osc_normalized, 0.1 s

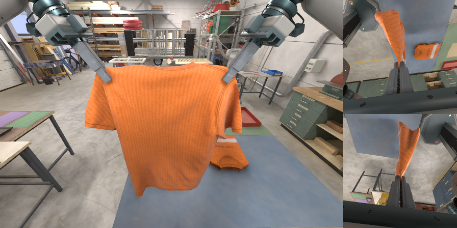R 555 -173 1561, 0 50 -87, -100 -1 0, 3. L 553 201 1561, 0 -50 -87, 100 1 0, 3. Base. Head 0 31. Camera 147 0 1678, 85 0 -53, 0 -100 0

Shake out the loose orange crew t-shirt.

[0.000, 0.000, 0.000, 0.000, 0.000, 0.000, 0.95, 0.000, 0.000, 0.000, 0.000, 0.000, 0.000, 1.00, 0.000, 0.000, 0.000, 0.000, 0.000]
